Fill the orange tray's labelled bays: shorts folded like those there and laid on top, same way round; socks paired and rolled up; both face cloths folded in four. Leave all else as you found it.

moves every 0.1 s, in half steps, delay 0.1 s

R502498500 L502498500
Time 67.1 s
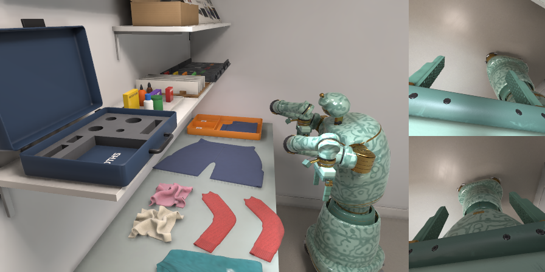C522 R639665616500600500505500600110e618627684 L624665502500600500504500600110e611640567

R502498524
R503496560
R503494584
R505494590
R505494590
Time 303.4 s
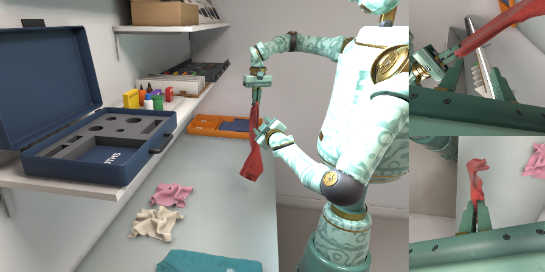C522 R558586550501600500401501484005e606523603 L559595519484500599423562488051e583589393

R500502489 L502498499485502590500
R500502489 L502498499485502590500
R498504490 L500500500485500590500
R497504488 L500500500485500590500e510504503
R499504487 L502498499485500590500
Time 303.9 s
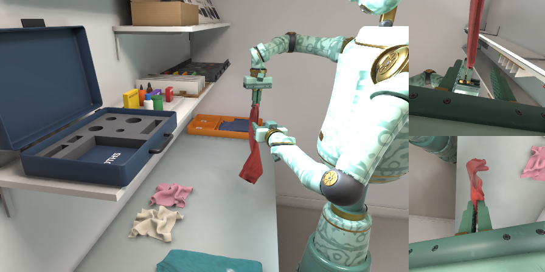C522 R557587547500600500401500484005e604523602 L559595519485500599403480485051e584590394

R500504489 L502498499485500590500
R500504489 L502500499485500590500e514508503
R500504489 L502500499485500590500
R500504489 L501500502484500588500e480486497
R498502490 L501498502484500588500e454468493
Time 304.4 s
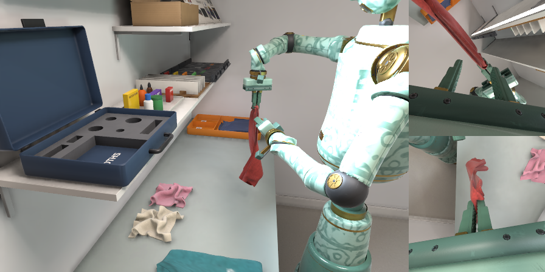C522 R557588544500600500401500484005e602524601 L559595518484500599445417491051e587591394

R497502488 L499498498485500590500e474482495
R497504488 L499500498485502590500e502500499
R500504489 L502500499484502588500
R500502489 L502498499485500590500
R500504489 L503498501483500593500
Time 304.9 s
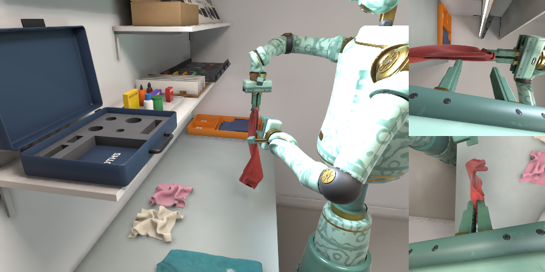C522 R556589541500600500401500484005e599524598 L559595518485500599534406505051e582588393

R498504490 L500500500483500591500
R498504490 L500500500485500590500
R499504487 L502500499485500590500
R499504487 L502498499485500590500
R500504489 L500498500485500586500
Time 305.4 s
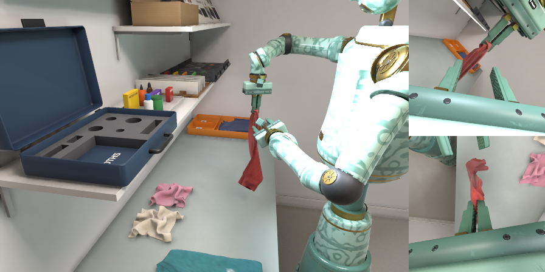C522 R556590538500600500401500484005e598525597 L559595519485500599590459514051e583589393

R500502494 L500500500490500556500
L500500500496500521500
hold
hold
hold
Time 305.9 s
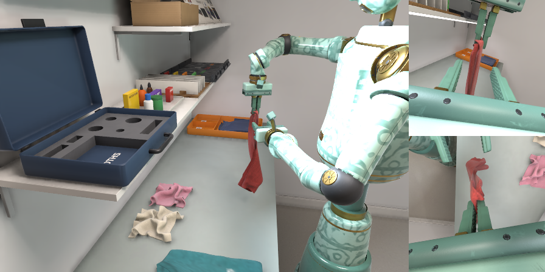C522 R556591537500600500401500484005e597525596 L558595519484500599599501516051e583589393

hold
hold
hold
hold
hold
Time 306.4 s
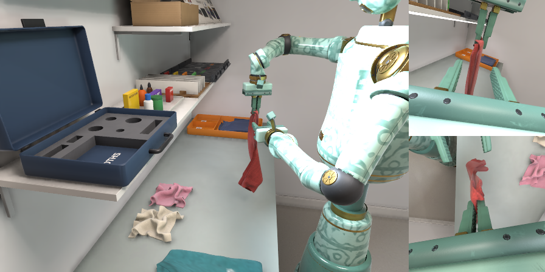C522 R556591537500600500401500484005e597525596 L558595519484500599599500516051e583589393

hold
hold
hold
hold
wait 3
R504498483
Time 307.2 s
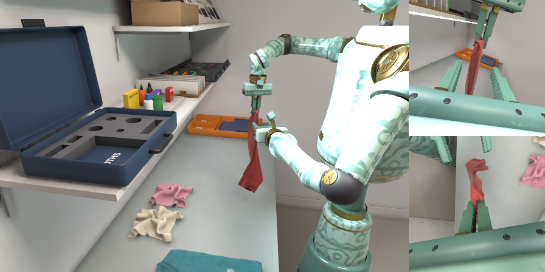C522 R556591537500600500401500484005e597525596 L558595519484500599599500516051e583589393

R507498469
R507498463
R507500463
R507500465
R507498465
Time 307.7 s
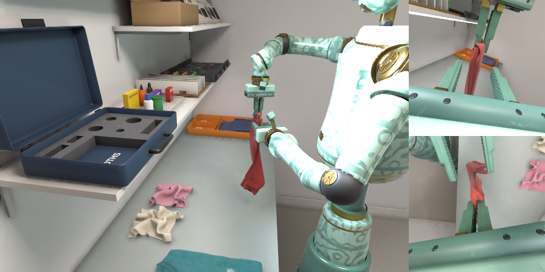C522 R557591528500600500401500484005e592524591 L558595518484500599599500516051e583589393

R507498465
R507498463
R507500463
R507500465499500498500
R507498465
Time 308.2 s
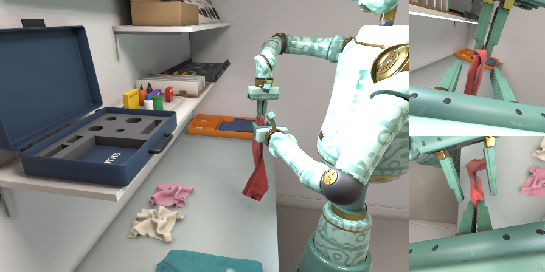C522 R559591518500600500401500484005e586524584 L558595518484500599599500516051e583589393

R506498467500500500500
R504498479
hold
R502500499
hold
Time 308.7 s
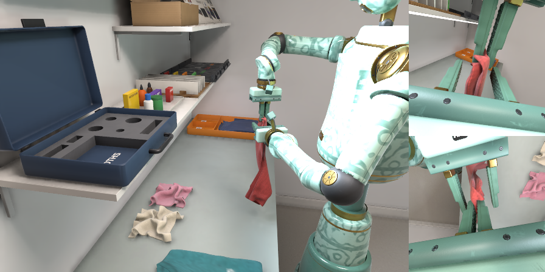C522 R559591513500600500401500484005e584523580 L558595518484500599599500516051e583589393

hold
hold
L502498499500500500474
hold
hold
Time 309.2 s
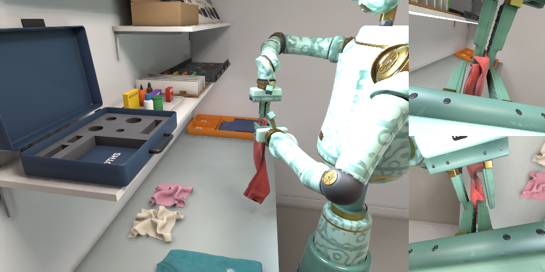C522 R559591513500600500401500484005e584523580 L559595518484500599599500516025e583589393

hold
L500500500500500500475
hold
hold
hold
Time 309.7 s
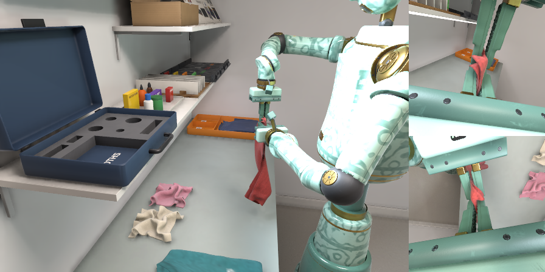C522 R559591514500600500401500484005e584523581 L559595519485500599599500515004e583589393

hold
hold
hold
hold
hold
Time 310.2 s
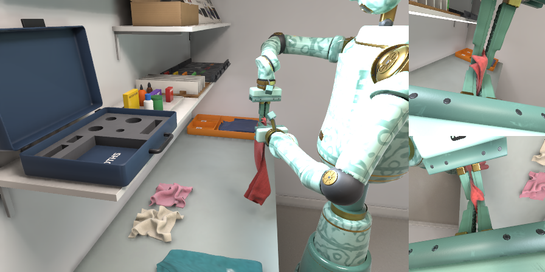C522 R559591514500600500401500484005e584523581 L559595519485500599599500515004e583589393

hold
hold
hold
hold
hold
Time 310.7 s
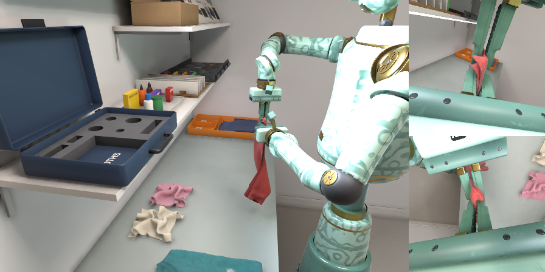C522 R559591514500600500401500484005e584523581 L559595519485500599599500515004e583589393

hold
hold
hold
hold
hold
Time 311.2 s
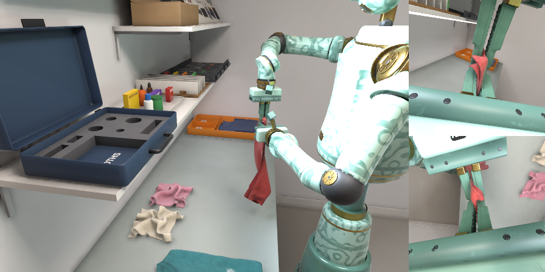C522 R559591514500600500401500484005e584523581 L559595519485500599599500515004e583589393

hold
hold
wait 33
R502496499502500499520
R502494499502500499540
R502486499
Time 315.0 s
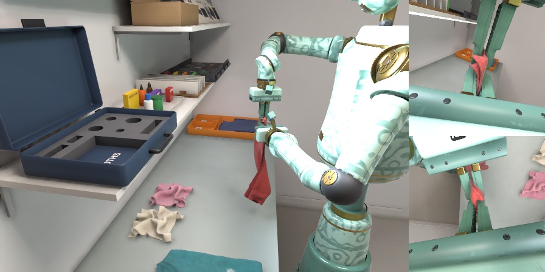C522 R559590513500600501401500484034e584522580 L559595519484501599599500516004e583589393

R502482499
R503486501
hold
hold
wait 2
R498474512
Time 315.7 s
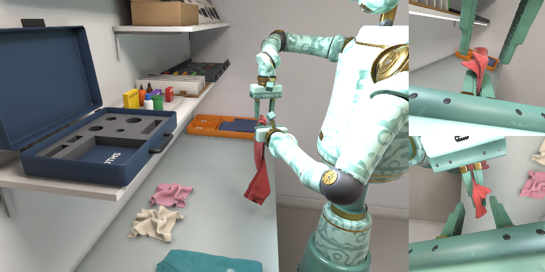C522 R559588514500600501401500484045e584521580 L558595519484501599599500516004e583589393

R495452526497500499503
R493454535493498499500
R493472542490500497507
R492494551488500496500
R490510556484500498508
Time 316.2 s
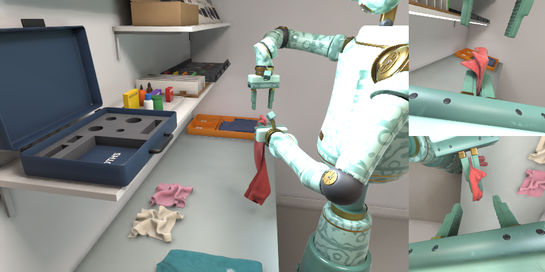C522 R558579521501600496401500484055e589517587 L559595519484501599599500516004e583589393

R489520558480500497500
R489520558480500497507
R492520559481500497500
R492518555481500497500
R496510534
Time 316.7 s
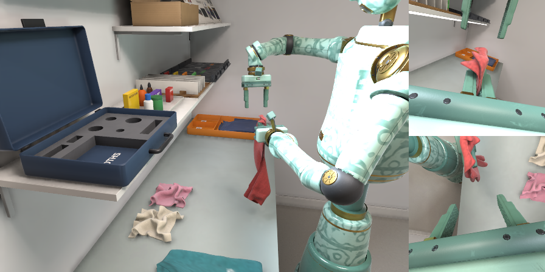C522 R555584538504597477401500483070e605528603 L559595519484501599599500516004e583589393

hold
R499498498500500500500
hold
hold
hold
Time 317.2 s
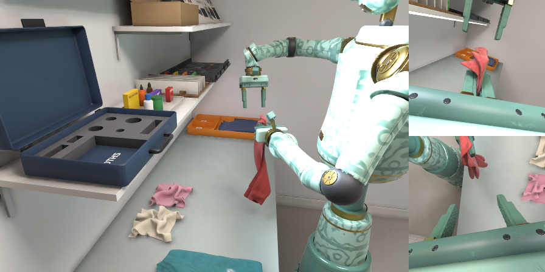C522 R555585541505596474401500483070e606529604 L558595518484500599599500516004e583589393

R505520507491506499500 L502500499505500474500
R509540511480510499500 L502500499511500446500
R510548515476512499500 L500500500511500435500
R511546517476512499500 L501498502511500435500
R510546515478512500500 L500498500511500435500
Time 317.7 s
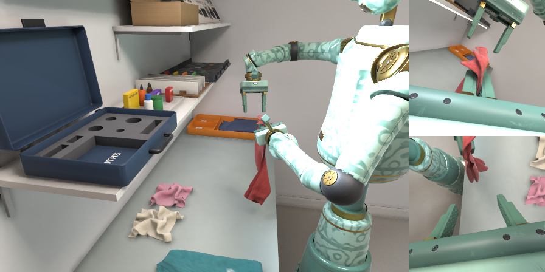C522 R556593543503592461400499490070e614537608 L559595519485501599592463515004e583589393

R510546513478512500500 L502498499512498435500
R510544513476512499500 L502500499512498435500
R510544515476512499500 L502500499512500435500
R509546516476512499500 L500500500511500437500
R509546516476512499500 L500500500511500437500
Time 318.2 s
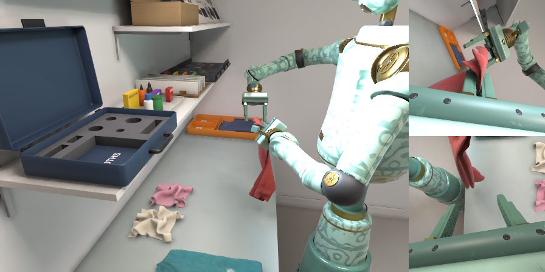C522 R559606547498581442400499501070e624545611 L559595518484500599553416509004e584589393

R510544515478512498500 L500498500512500435500
R510544513478512500500 L500498500511500435500
R515544505477512503500 L502500499511500435500
R520544496478514505500 L502500499512500435500
R520544492481514506500 L499500498511498435500
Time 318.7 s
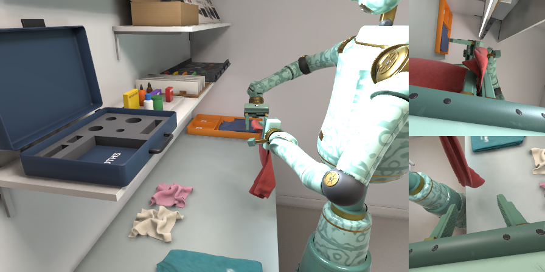C522 R562618550491567427401500512070e632553611 L559595519484501599495400500004e584589393

R520542492481514506500 L499500498511498437500e523514504
R522542491480512504500 L502500499513500436500
R520544492480512504500 L501498502511500437500e530520510
R520544490481514506500 L500498500511500435500
R520544492481514506500e535550479 L501500497511500435500
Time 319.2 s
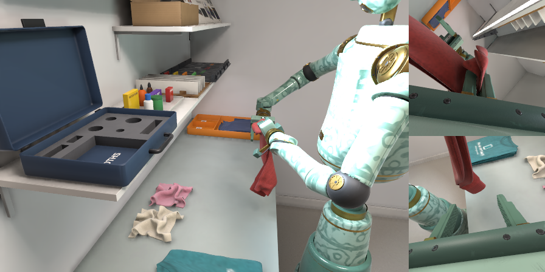C522 R568630548479552417403499524070e639562608 L559595519484501599439421491004e591594395

R523544493481514506500e539556474 L502498499512500435500
R523544493478514505500e537556470 L500500500512498435500e529516512
R520542492478514505500e531554466 L500500500511498435500
R519538493481512506500e530554462 L500500500511500442500
R511524496e521536472 L500500500507500463500
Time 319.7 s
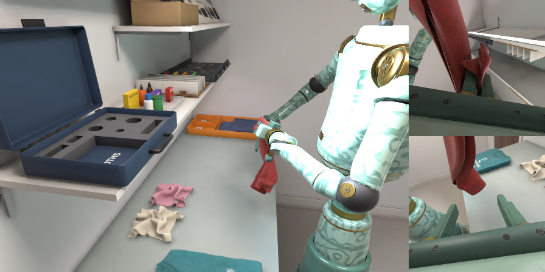C522 R573642545466534412407500536070e648577599 L559595519484501599405471485004e597598398

R504510499496504501500e508514488 L502498499503500486500
R500500500500502500500e502500499
hold
L500500500
R500500500
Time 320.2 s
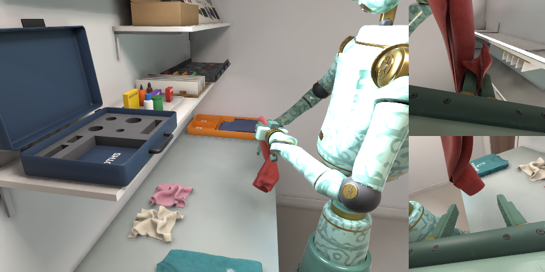C522 R575644545463531412408500539070e649579598 L559595519484501599403482485004e598598398

hold
hold
hold
hold
hold
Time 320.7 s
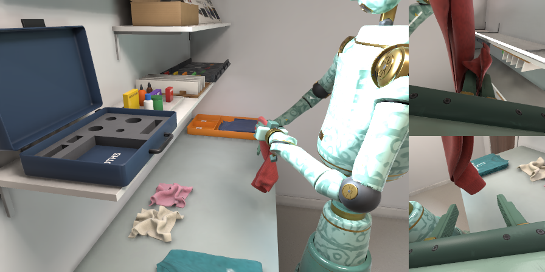C522 R574644545463531412408500539070e649579598 L559595519484501599403482485004e597598398

hold
hold
hold
R509506484500508500507
R517512467502518499514e546516486
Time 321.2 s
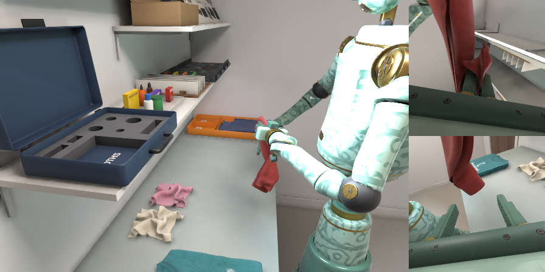C522 R574644545462531413408500539070e649579598 L559595519484501599403482485004e597598398

R522516459501522497500e559522476
R523516461502522499507e558522472
R521516461502522499500e556522469
R519516462502522499507e556522462
R519514462502522499500e556522458
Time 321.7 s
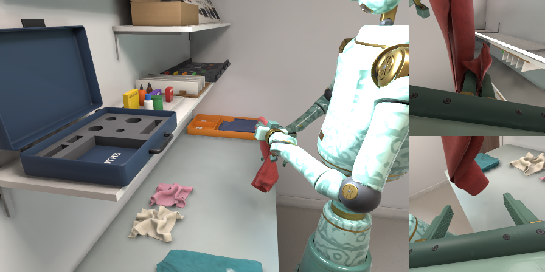C522 R580649534447533422418501557098e662584592 L559595519485501599403482485004e597598398

R519514462502524499500e556524452
R514516460502524499500e549526444
R507518458500522500500e540526439
R500518457500520500500e530526436
R496518458500520500503
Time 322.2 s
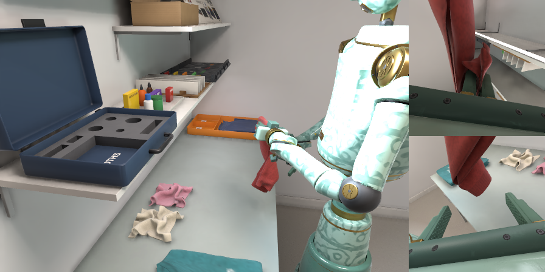C522 R583654522431534436432500573098e677592574 L559595519484501599403482485004e597598398

R490512459500516500500
R482508462500512500500
R471504466
R463502467
R459500469
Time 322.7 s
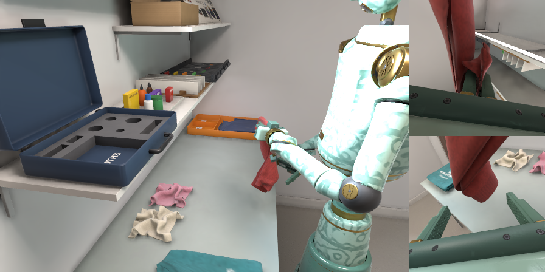C522 R577656512425534443439500579101e675597564 L559595518484501599403482485004e597598398

R459498469
R461498468
R464500469
R462498470
R463498472
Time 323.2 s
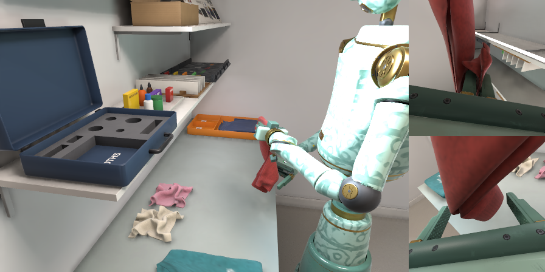C522 R566656504425534443439500579101e664601562 L559595518484501599403482485004e597598398

R476498484
R493500494
hold
hold
hold
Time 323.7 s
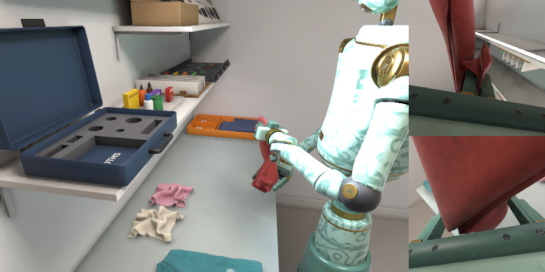C522 R563656502425534443439500579101e661602561 L559595519484501599403482485004e597598398

hold
hold
hold
hold
hold
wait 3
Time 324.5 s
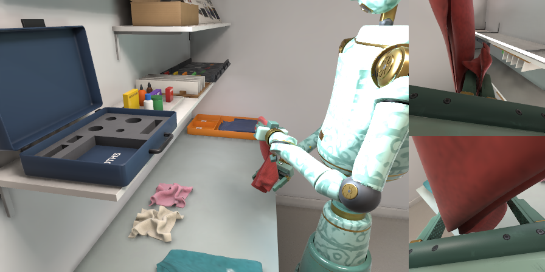C522 R563656502425534443439500579101e661602561 L559595519484501599403482485004e597598398

hold
R499498498499500498487
R501498497499502498475
hold
R501500497500500500488
R501500497
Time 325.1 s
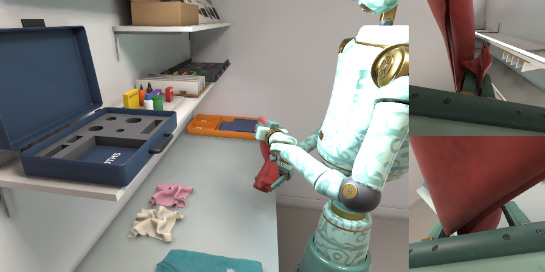C522 R563656502425534443440501580064e660602562 L559595519484501599403482485004e597598398

R501500497500500500482
hold
R501498497
R501498497500500500467
hold
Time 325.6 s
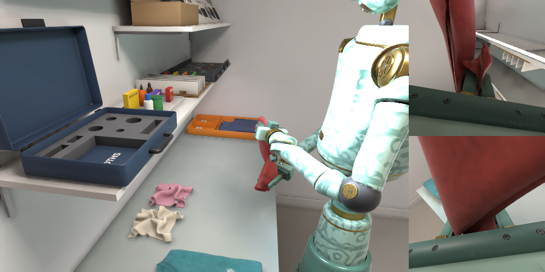C522 R563656501425534443440501580032e660602561 L559595519484501599403482485004e597598398

R500500500
hold
hold
R502500499500500500487
R501500497
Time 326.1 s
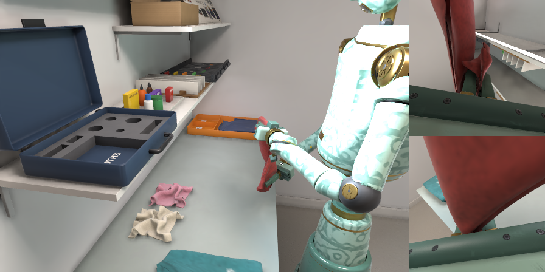C522 R563656501425534443440501580005e661602561 L559595519484501599403482485004e597598398

hold
hold
hold
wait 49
R501498502502488499500e472492537
R502498506506478498500
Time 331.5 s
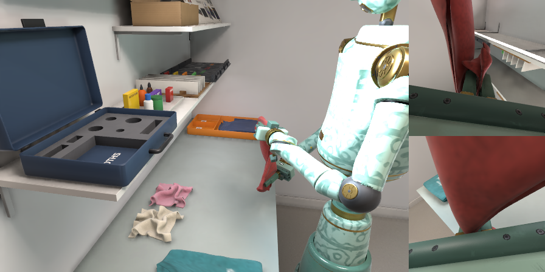C522 R563656500427535441437500578005e659601564 L559595518484501599403482485004e597598398

R503500512507472495500
R504498511505472496500
R504498511505472496500
R504498511507472495500
R504500511507470495500
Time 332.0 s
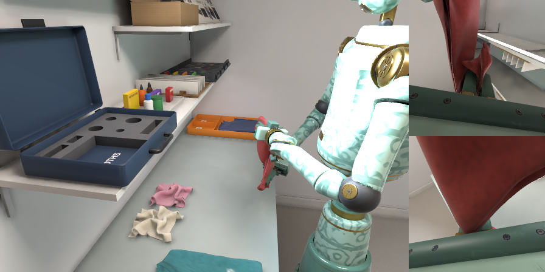C522 R564655503442540429422499562005e648596576 L559595519484501599403482485004e597598398

R504500511507470495500
R504498511505472496500
R505498513505472496500
R504498509507472497500
R501500508510472498500
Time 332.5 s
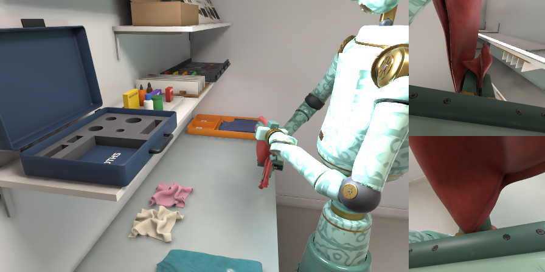C522 R565655506464546419408499540005e636590584 L559595519484501599403482485004e597598398

R501500508510472498500
R501500508510474498500e455480505
R500500506510474498500
R500502506510474498500
R500502506510472498500
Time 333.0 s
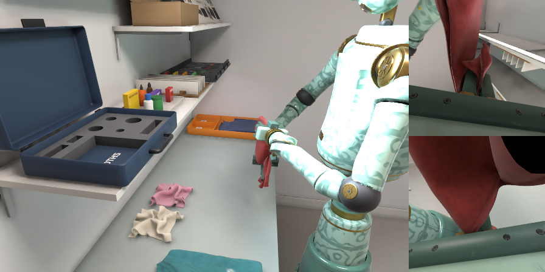C522 R565656509487555417401499515005e623585585 L559595519484501599403482485004e597598398

R500502506510472498500
R501500508512474497500
R500500506511476500500
R500500504506484500500
hold
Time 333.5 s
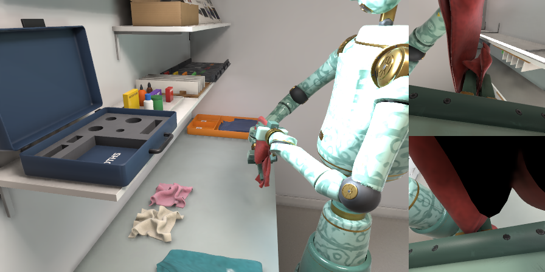C522 R565656511505561421400499493005e615582583 L559595519484501599403482485004e597598398

hold
hold
hold
R500496500 L500500500504500473500
R501492502 L500500500510500444500
R503488501498500501500 L502500499512500433500e527514513
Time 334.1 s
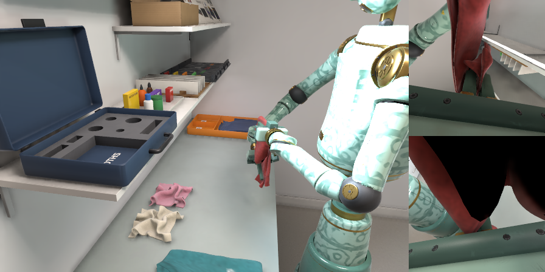C522 R565655511505561421400500493005e615582583 L559595519485501599401502485004e599598399

R503488501 L502498499512498433500
R502490499497498499500 L500498500512498433500
R500490500497498499500 L500500500511500435500
R500490500497500499500 L500500500511500435500
R501490502 L500500500512500433500
